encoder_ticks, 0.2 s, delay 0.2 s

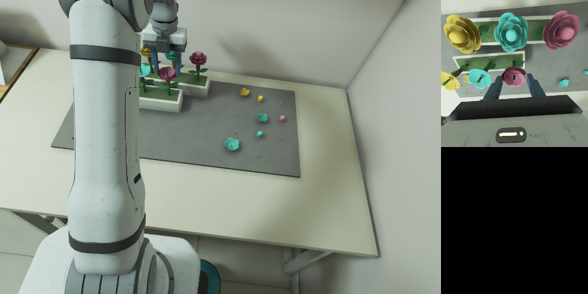R joints -4 37 86 1 65 2, 631 39 168, -14 0 -99, 2 -100 0, 53. Torso joints 495. Base. Camera 13 -130 738, 54 -2 -84, 9 -99 8
2006,2472,3027,2055,2782,2076,53,495,0,0,2048

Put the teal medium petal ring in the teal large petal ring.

2036,2415,3069,2049,2789,2049,57,495,0,0,2048
